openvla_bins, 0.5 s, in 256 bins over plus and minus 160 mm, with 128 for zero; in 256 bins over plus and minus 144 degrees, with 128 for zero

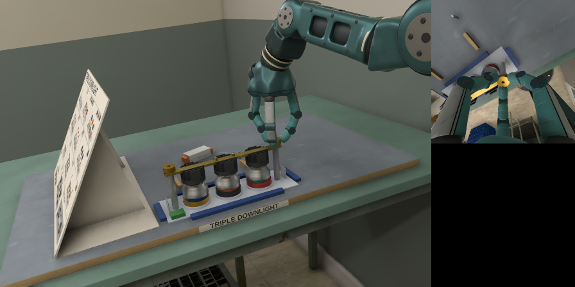R 123 -13 780, 11 93 35, 70 18 -69, 20, tips 0 -18 152, 16 9 152, -16 9 151. Base. Camera 1219, -11 -93 -36

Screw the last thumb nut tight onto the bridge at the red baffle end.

128 128 128 128 130 129 8 128 127 128 128 128 128 127 128 128 128 128 128
